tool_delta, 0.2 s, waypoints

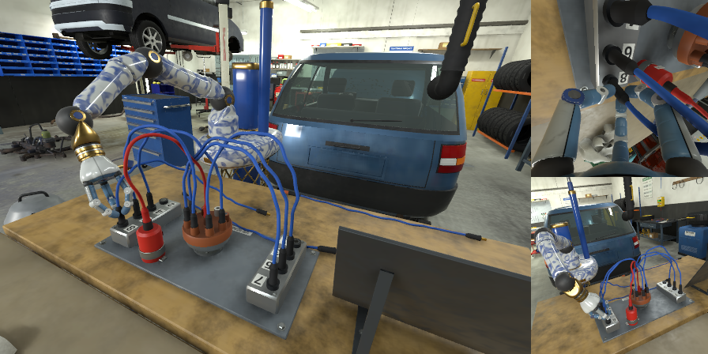R -371 339 533, 42 86 -30, 53 -50 -68, 13, tips 0 -15 144, 11 11 146, -8 8 145. Base. Camera 432, 1 39 92, 100 -3 0

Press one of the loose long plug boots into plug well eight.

R500500504500500500515t500493502i508501500m488503501 B500500500
